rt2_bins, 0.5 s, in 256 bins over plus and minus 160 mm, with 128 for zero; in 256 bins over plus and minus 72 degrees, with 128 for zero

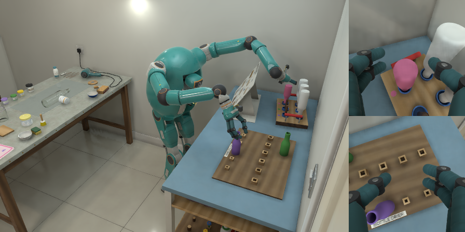R 730 -283 209, 64 3 -77, 4 -100 0, 47, tips 0 -32 146, 12 31 147, -12 32 147. L 591 457 205, 3 86 -52, 100 -4 -1, 64, tips 0 41 145, 12 -40 147, -12 -40 146. Base. Camera 1380 -1352 1037, -62 59 -51, 69 72 -1

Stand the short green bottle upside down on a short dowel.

0 145 120 112 127 129 125 161 128 128 128 128 128 128 128 128 128 122 91 157 101 140 92 121 128 128 128 128 128 128 128 128 128 128 128 128
